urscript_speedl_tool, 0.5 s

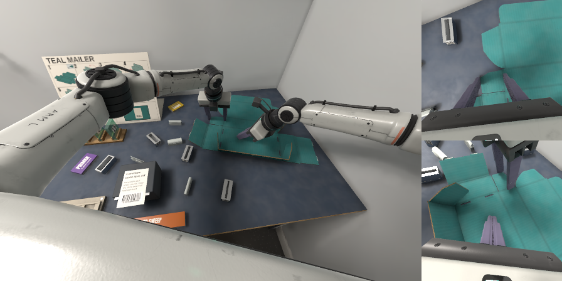R 135 487 407, -38 85 35, 64 -2 76, 0. L 32 486 528, 11 95 28, 98 -7 -17, 67. Base. Head 12 52. Camera 506, 0 79 62, 100 0 0

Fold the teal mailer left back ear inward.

speedl(in_tool([0.000, 0.000, 0.000, 0.00, 0.00, 0.00]), a=5) # right
rq_move(245) # right
speedl(in_tool([0.021, 0.035, -0.069, 0.00, 0.00, 0.00]), a=5) # left
rq_move(124) # left
set_base([0.000, 0.000, 0.000])
set_head([0.00, 0.00])
